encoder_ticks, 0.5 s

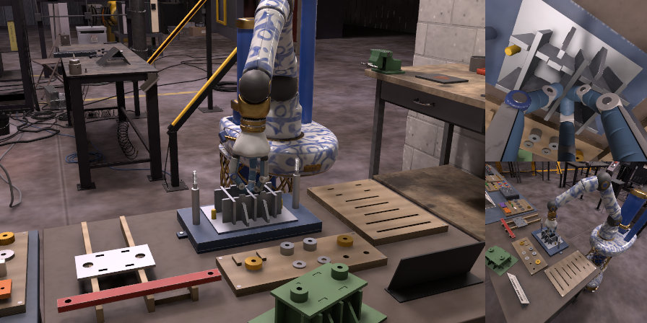R joints 28 34 -4 94 0 50 -122, 486 -270 916, 1 -5 -100, -1 100 -5, 3, tips 0 -12 147, 6 5 146, -6 5 146. Torso joints 520. Base. Camera 1561 -680 1388, -89 32 -33, 34 94 0
2370,2436,2003,3119,2047,2615,660,3,0,-12,147,6,5,146,-6,5,146,520,0,0,2048

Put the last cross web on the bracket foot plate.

2370,2415,2003,3104,2045,2652,660,14,0,-19,147,13,9,146,-13,8,146,520,0,0,2048
